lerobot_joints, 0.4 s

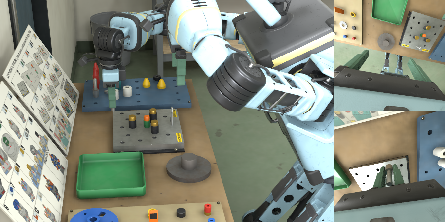R joints 120 19 -88 74 -87 94 -124, 581 -93 72, 0 0 -100, 0 -100 0, 21. L joints 143 37 -78 105 -59 110 -104, 401 163 280, 0 0 -100, 0 -100 0, 110. Torso joints 416. Base. Camera 541 1476 855, -7 -88 -46, -100 9 0
{"right_j1.pos": 120.2, "right_j2.pos": 18.5, "right_j3.pos": -88.2, "right_j4.pos": 74.4, "right_j5.pos": -86.9, "right_j6.pos": 94.4, "right_j7.pos": -124.2, "right_grip.pos": 19, "left_j1.pos": 143.5, "left_j2.pos": 37.4, "left_j3.pos": -77.8, "left_j4.pos": 105.4, "left_j5.pos": -59.2, "left_j6.pos": 110.4, "left_j7.pos": -103.8, "left_grip.pos": 100, "t1.pos": 415.6, "forward.pos": 0.0, "left.pos": 0.0, "turn_left.pos": 0.0}

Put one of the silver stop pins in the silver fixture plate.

{"right_j1.pos": 119.5, "right_j2.pos": 10.0, "right_j3.pos": -88.0, "right_j4.pos": 75.6, "right_j5.pos": -86.8, "right_j6.pos": 93.6, "right_j7.pos": -114.5, "right_grip.pos": 0, "left_j1.pos": 143.3, "left_j2.pos": 37.5, "left_j3.pos": -77.9, "left_j4.pos": 105.5, "left_j5.pos": -59.3, "left_j6.pos": 110.2, "left_j7.pos": -103.8, "left_grip.pos": 100, "t1.pos": 416.9, "forward.pos": -0.1, "left.pos": 0.1, "turn_left.pos": 0.0}
